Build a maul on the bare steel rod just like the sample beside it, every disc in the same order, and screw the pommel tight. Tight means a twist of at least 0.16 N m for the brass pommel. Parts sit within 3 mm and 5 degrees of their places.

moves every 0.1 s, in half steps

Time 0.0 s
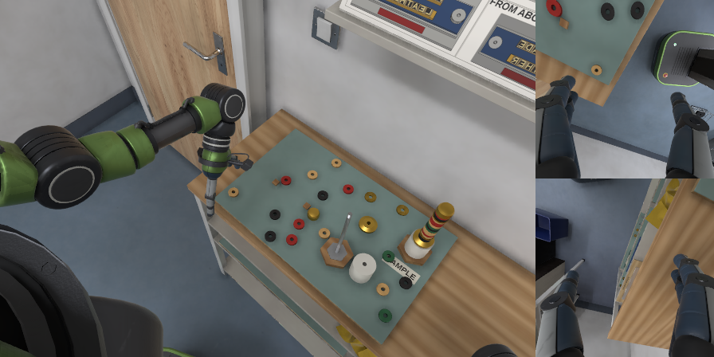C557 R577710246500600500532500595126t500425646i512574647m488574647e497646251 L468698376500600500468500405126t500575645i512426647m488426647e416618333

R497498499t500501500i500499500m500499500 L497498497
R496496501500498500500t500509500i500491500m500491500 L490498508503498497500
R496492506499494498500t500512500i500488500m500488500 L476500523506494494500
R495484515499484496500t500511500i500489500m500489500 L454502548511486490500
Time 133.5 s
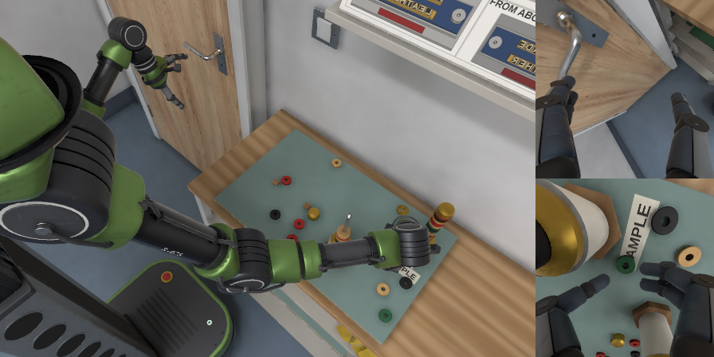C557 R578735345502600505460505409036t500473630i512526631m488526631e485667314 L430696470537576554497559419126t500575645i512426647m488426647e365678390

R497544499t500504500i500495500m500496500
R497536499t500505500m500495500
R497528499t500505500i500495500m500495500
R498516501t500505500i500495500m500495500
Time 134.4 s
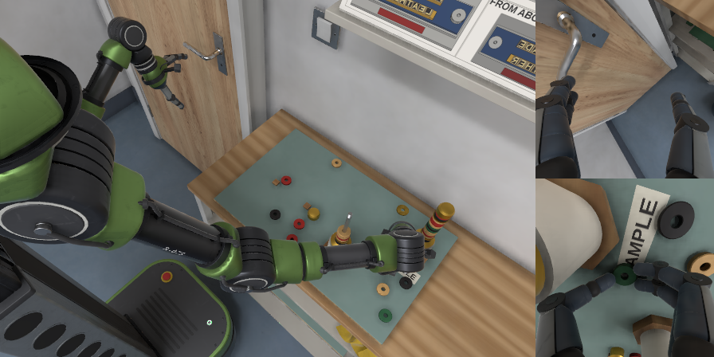C557 R578741345502600505460505408022t500480630i512519631m488519631e487666314 L430696470537576554497559419126t500575645i512426647m488426647e365678390

Ri500496498m500497498
Rt500504498m500496498
R496496499
R496490499t500504498i500495498
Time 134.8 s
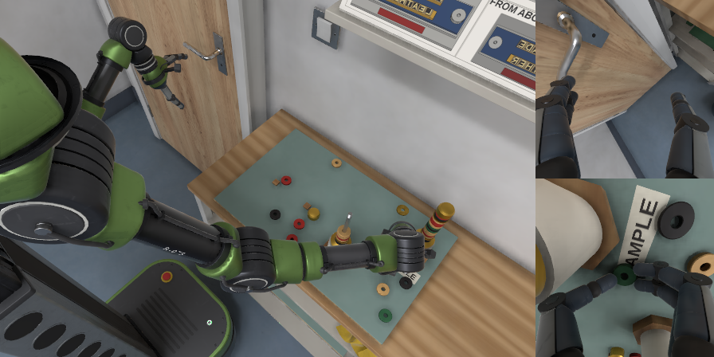C557 R578741345502600505460505409020t500482628i512519631m488519631e487666314 L430696470537576554497559419126t500575645i512426647m488426647e365678390

R497478499
R497462499t500506498i500494498m500495498
R497450497500498500500
R492444490497492499500t500507497i500494497m500494498
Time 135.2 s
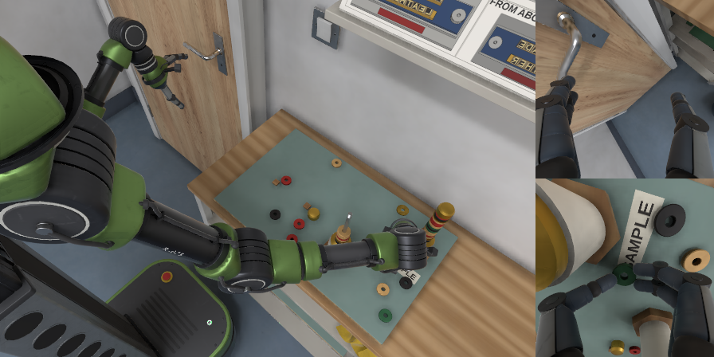C557 R578737345502600505460505408020t500481629i512518631m488518631e485667314 L430696471537576554497559419126t500575645i512426647m488426647e365678390

R488448483496482499500t500508496i500493497
R484458472493472498500
R482470466492464496500t500509495i500492496m500493497
R480480462490458497500
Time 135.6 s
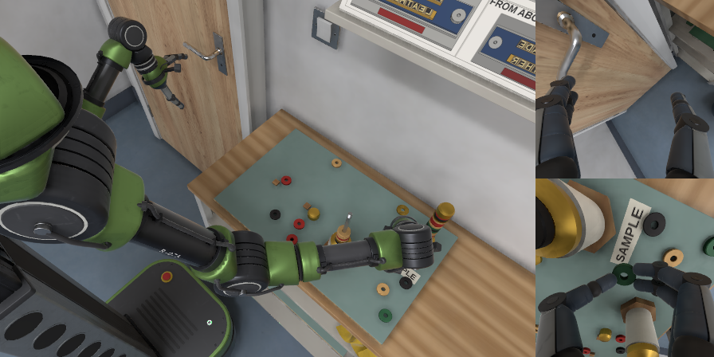C557 R576730342503600502473503404020t500481629i512518631m488518631e484668312 L430696470537576554497559419126t500575645i512426647m488426647e365678390

R478488463490454495500t500511494
R479494465488452496500
R482498466488452496500
R485500469488452496500
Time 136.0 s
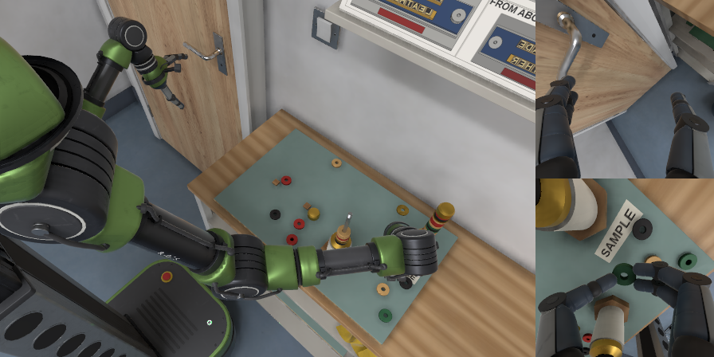C557 R573728336506600497499497400020t500482629i512518631m488518631e483668311 L430696470537576554497559419126t500575645i512426647m488426647e365678390

R486500473488452496500
R488500477486452496500
R491500480486452496500
R492500484486452496500
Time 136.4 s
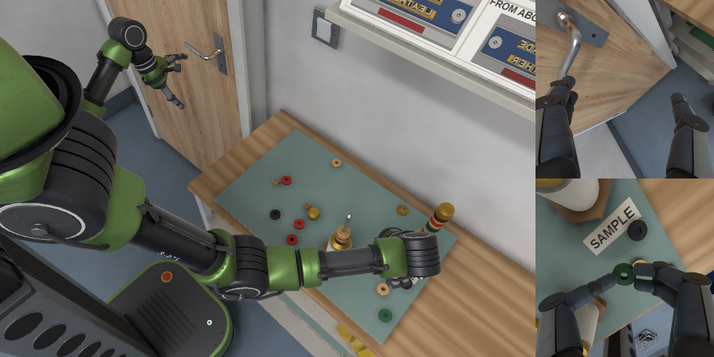C557 R571729331511599492526489404020t500482629i512518631m488518631e484668311 L430696470537576554497559419126t500575645i512426647m488426647e365678390

R493502487488452496500
R494502489487452494500
R497500491487452494500
R497500492487454494500
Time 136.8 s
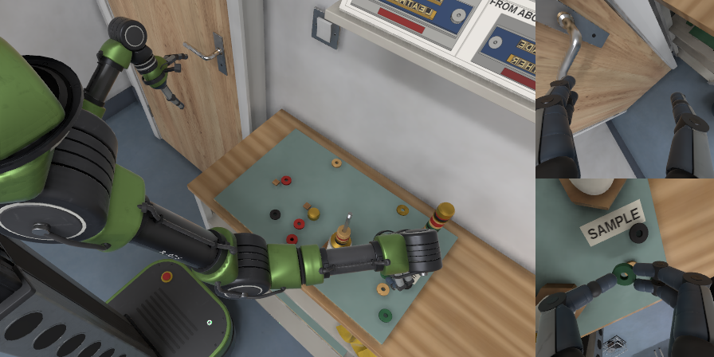C557 R571729329516598489548482414020t500482629i512518631m488518631e485667311 L430696470537576554497559419126t500575645i512426647m488426647e365678390

R498500494487454494500
R499500496487454492500
R499498496488452491500
R499498496488452491500
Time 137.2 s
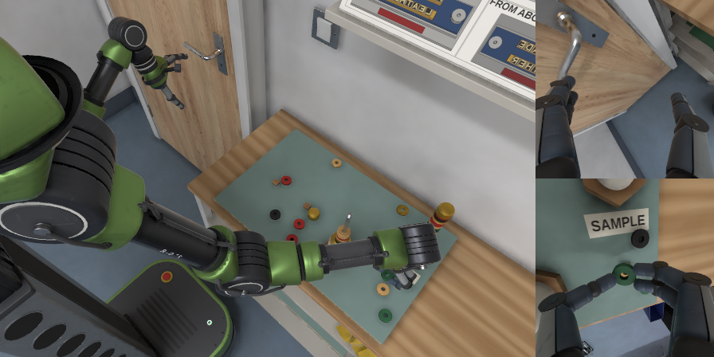C557 R571730328524596487570473434020t500482629i512518631m488518631e484667313 L430696470537576554497559419126t500575645i512426647m488426647e365678390

R499498496490452491500
R499498498490452491500
R499496498490452491500
R500494500492452490500
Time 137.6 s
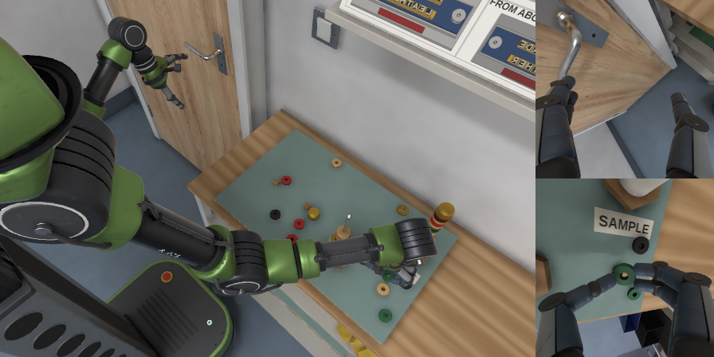C557 R572729328533594490584466457020t500482629i512518631m488518631e483668313 L430696470537576554497559419126t500575645i512426647m488426647e365678390

R499494498493452492500
R499494498493452492500
R499492498493452492500
R498492501495452491500
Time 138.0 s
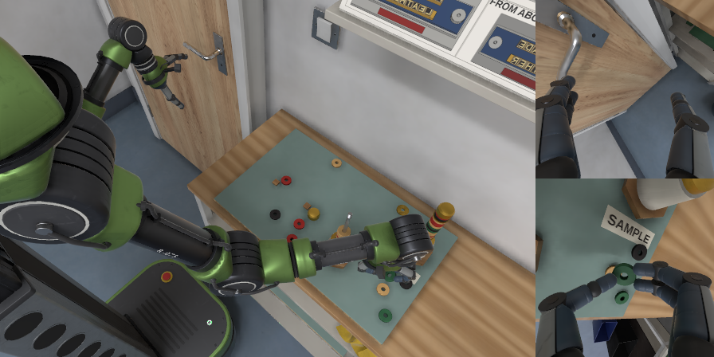C557 R572729328539592495590461479020t500482629i512518631m488518631e481669313 L430696470537576554497559419126t500575645i512426647m488426647e365678390

R498490501495452491500
R498490501495452493500
R497488499495452493500
R497486499496452495500
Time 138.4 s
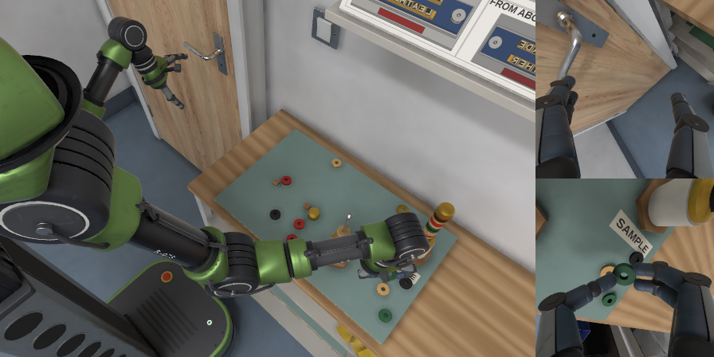C557 R572727328543590504590457506020t500482629i512518631m488518631e479670313 L430696470537576554497559419126t500575645i512426647m488426647e365678390

R497484499496450495500
R496484501496450495500
R496482501498450494500
R496480501498452494500
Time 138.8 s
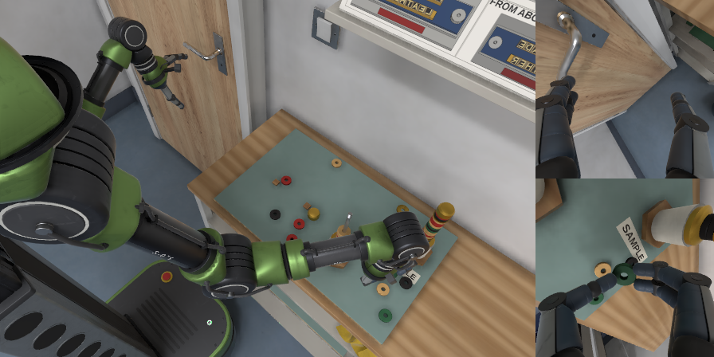C557 R572725329543589516582455534020t500482629i512518631m488518631e478671312 L430696470537576554497559419126t500575645i512426647m488426647e365678390

R494478502497452497500
R494476502495452498500
R492474503496450499500
R492472503496450499500
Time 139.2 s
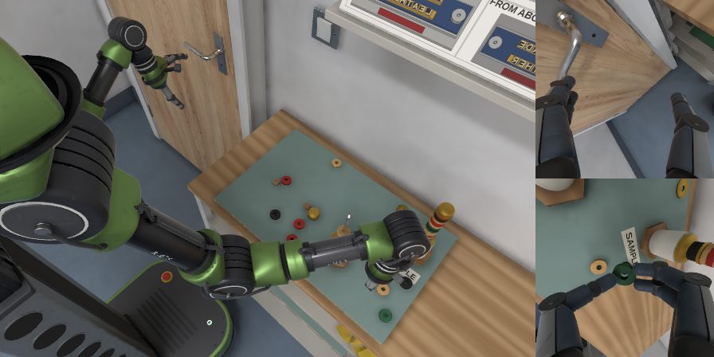C557 R572721329538589526569454557020t500482629i512518631m488518631e477671312 L430696470537576554497559419126t500575645i512426647m488426647e365678390

R492470503496450499500
R491470503496452499500t500511493
R491468503494452500500
R489466504494452500500
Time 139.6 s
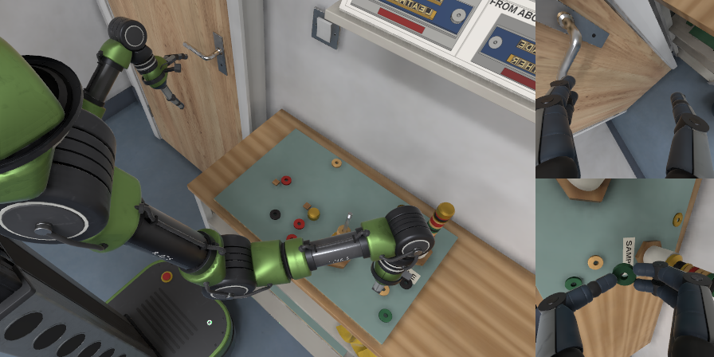C557 R570717330530590533550456575020t500482629i512519631m488518631e478671312 L430696470537576554497559419126t500575645i512426647m488426647e365678390

R489464506492450501500
R487462507492450501500
R488462508492450501500
R486460509492452501500
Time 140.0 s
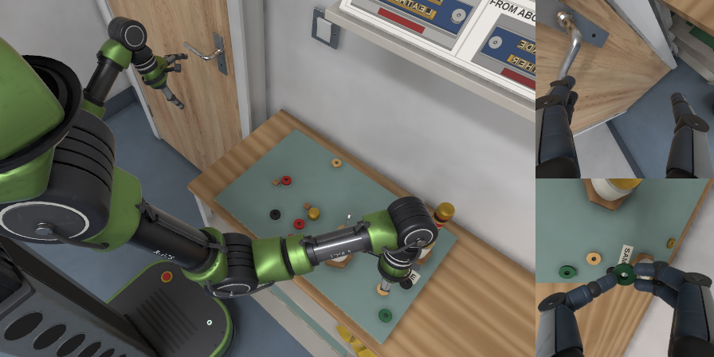C557 R568711331519591536527460588020t500482629i512519631m488519631e479670313 L430696470537576554497559419126t500575645i512426647m488426647e365678390

R486458507490452501500
R484456508489452500500
R484454508489452500500
R482454510489452500500
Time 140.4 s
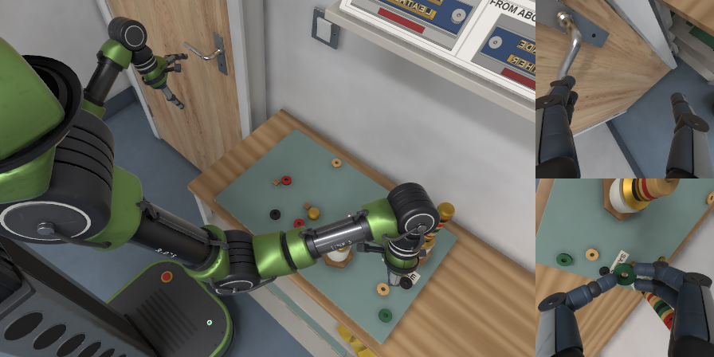C557 R566704333509593535501465594020t500482629i512519631m488519631e479670314 L430696470537576554497559419126t500575645i512426647m488426647e365678390

R481454513489452500500
R479452514487452500500
R483460512489460500500
R487474507494474500500
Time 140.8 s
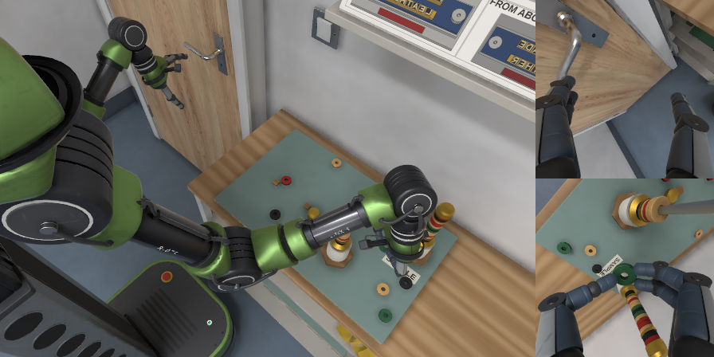C557 R563697335501595530476471593020t500482629i512519631m488519631e480669316 L430696470537576554497559419126t500575645i512426647m488426647e365678390

hold
R496496499
hold
hold
hold
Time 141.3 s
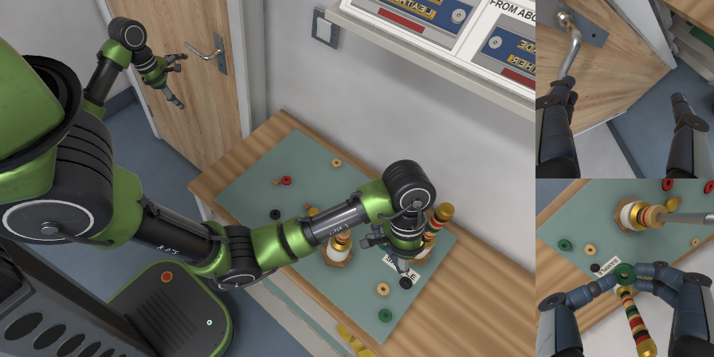C557 R562696335499596529471472592020t500482629i512519631m488519631e480669316 L430696470537576554497559419126t500575645i512426647m488426647e365678390

hold
hold
R496498501
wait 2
R491484505496486499500
R484468510491470499500
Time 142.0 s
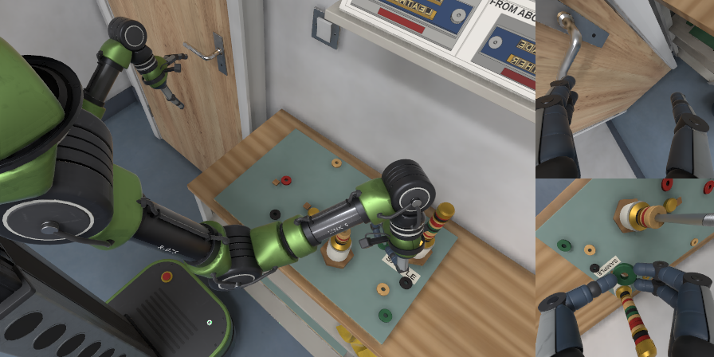C557 R562695335499596528470472591020t500482629i512519631m488519631e480669316 L430696470537576554497559419126t500575645i512426647m488426647e365678390

R478456516487458498500
R475452519484454497500
R472452523483452495500
R470452523483452495500
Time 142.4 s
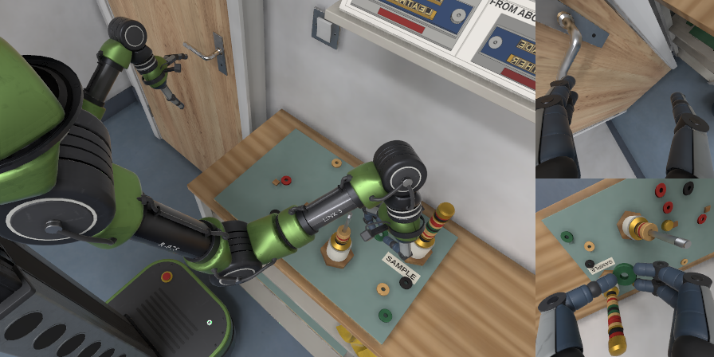C557 R558688338494598519448480583020t500482628i512519631m488519631e479669319 L430696471537576554497559419126t500575645i512426647m488426647e365678390

R468456524485452493500
R467458527484454491500
R464460530486454490500
R462462530485456488500
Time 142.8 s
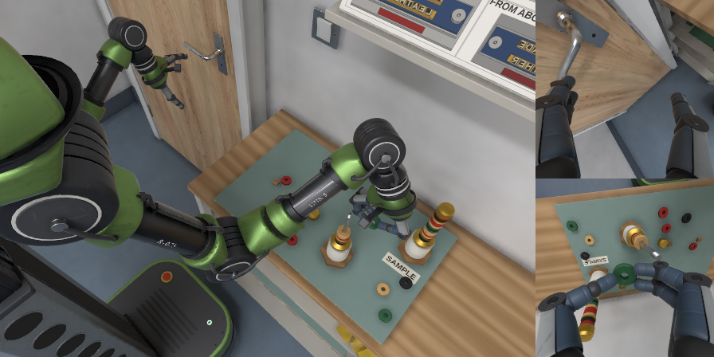C557 R553681342495599509427490568020t500482628i512519631m488519631e476670321 L430696471537576554497559419126t500575645i512426647m488426647e365678390

R462466530485454486500
R461470533486454486500
R461472533488456485500
R462478530491462486500
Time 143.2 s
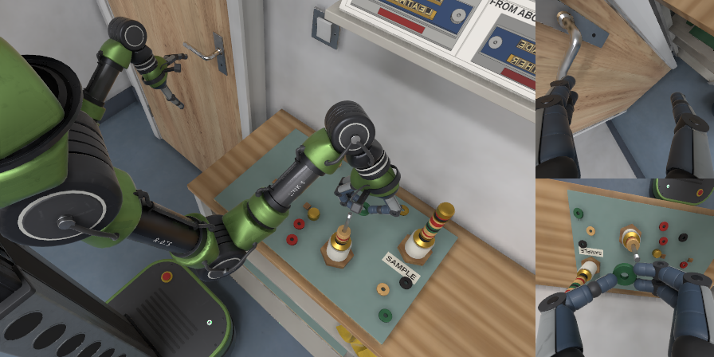C557 R547676347502600500412501547020t500482628i512519631m488519631e470672323 L430696471537576554497559419126t500575645i512426647m488426647e365678390

R471486525492470488500
R479494518495478491500
R487502511498486494500
R493508505
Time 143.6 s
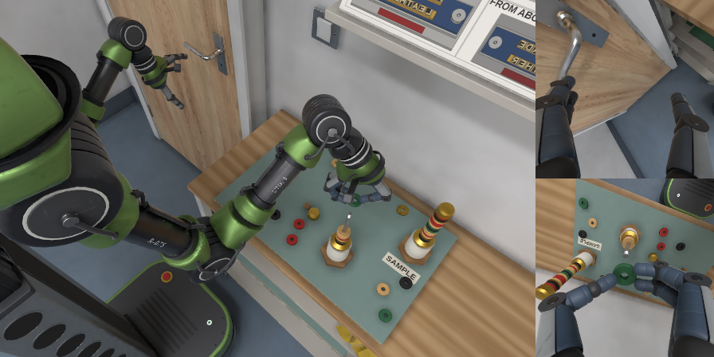C557 R544675351507600497406508534020t500482628i512519631m488519631e465674322 L430696471537576554497559419126t500575645i512426647m488426647e365678390

R496510499
R497508499
hold
R499502498
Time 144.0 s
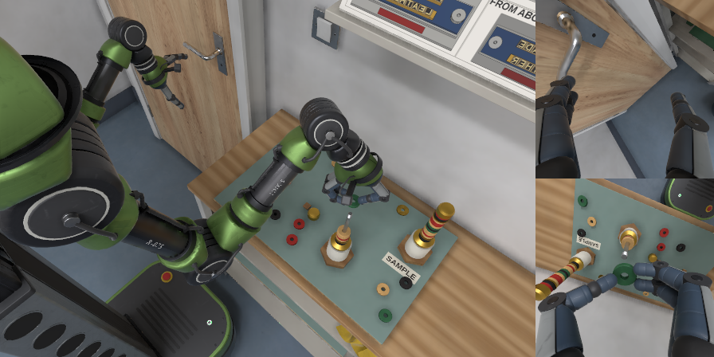C557 R543676351508600497406509532020t500482628i512519631m488519631e464674322 L430696471537576554497559419126t500575645i512426647m488426647e365678390

hold
hold
R497500499
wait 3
R496512489501500502500
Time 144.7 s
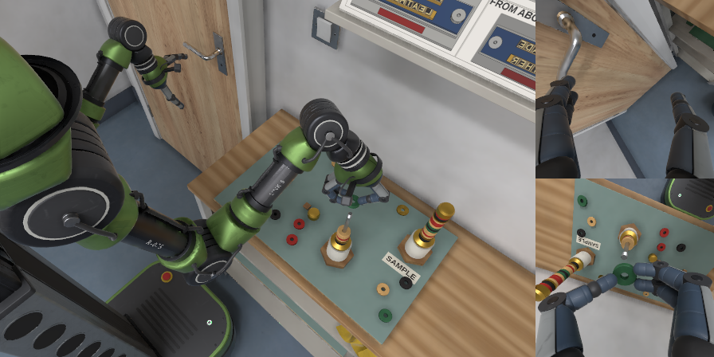C557 R543677351508600497406508532020t500482628i512519631m488519631e464674321 L430696471537576554497559419126t500575645i512426647m488426647e365678390

R495526479501500504500
R496532476
R497530484
R497524492
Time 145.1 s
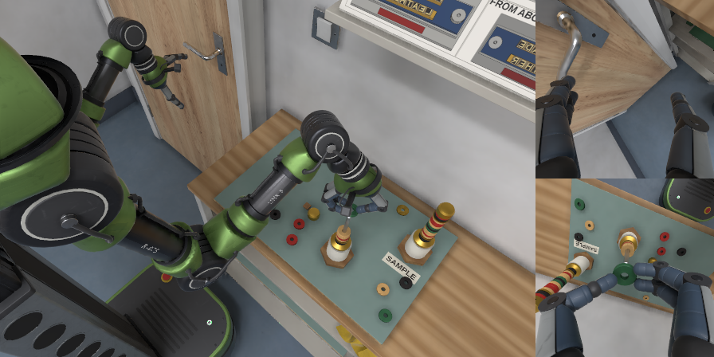C557 R543681348506600498405507532020t500482628i512519631m488519631e461675319 L430696471537576554497559419126t500575645i512426647m488426647e365678390

R497522499504500499500
R497520497513500495500
R496522495523500492500
R498524494521500493500
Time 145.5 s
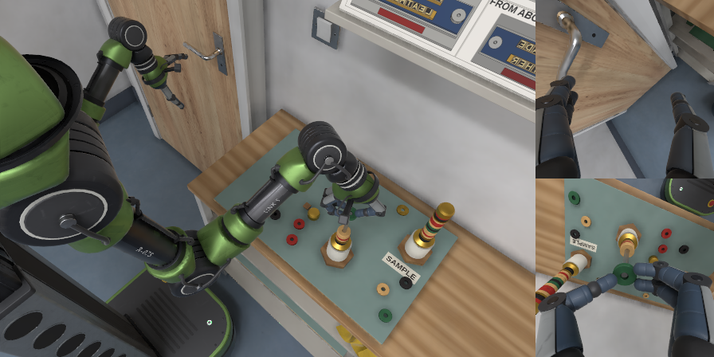C557 R543686348509599505406506532020t500482628i512519631m488519631e458676316 L430696471537576554497559419126t500575645i512426647m488426647e365678390

R496528495
R497520499
hold
hold
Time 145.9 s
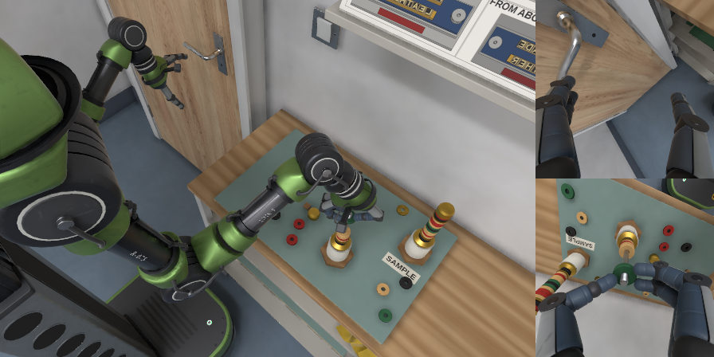C557 R543689348510599509406506533020t500482628i512519631m488519631e454677314 L430696471537576554497559419126t500575645i512426647m488426647e365678390

hold
hold
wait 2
R499512498511498502500
R499526498522496503500
